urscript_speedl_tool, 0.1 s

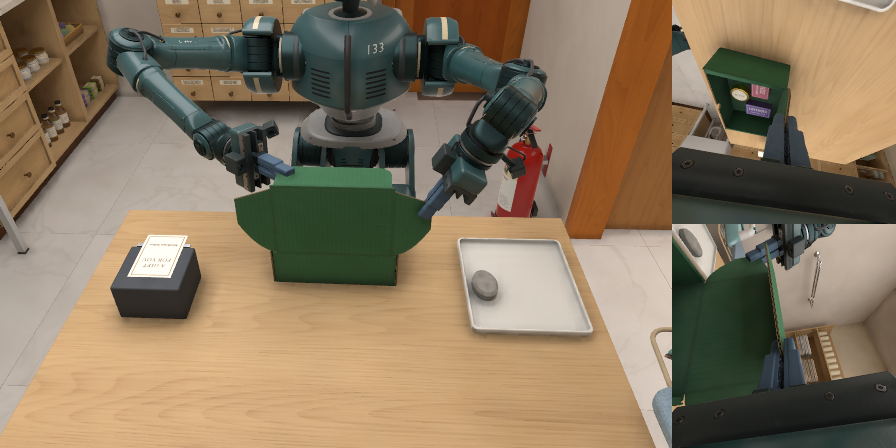R -96 527 802, 72 -7 -69, 1 -99 10, 3. L 139 564 744, -50 87 4, -7 1 -100, 3. Base. Camera 742, -1 62 78, 100 2 0

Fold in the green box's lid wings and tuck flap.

speedl(in_tool([0.000, -0.041, 0.001, -0.66, 0.00, -0.82]), a=5) # right
rq_move(245) # right
speedl(in_tool([-0.004, -0.004, 0.003, 0.00, 0.00, 0.00]), a=5) # left
rq_move(245) # left
set_base([0.000, 0.000, 0.00])
